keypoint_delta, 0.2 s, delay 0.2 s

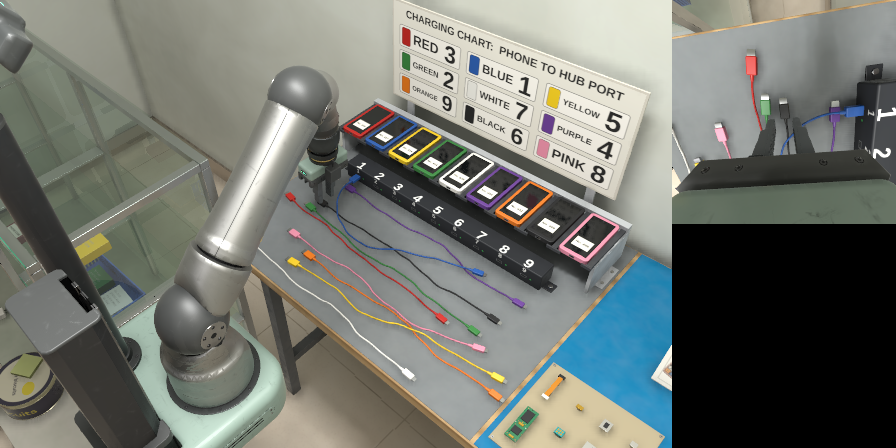R -100 1015 1111, -6 100 6, 75 1 66, 24. Base. Camera 1879, -5 71 70, 100 7 0

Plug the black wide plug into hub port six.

R496526505505500503496499500
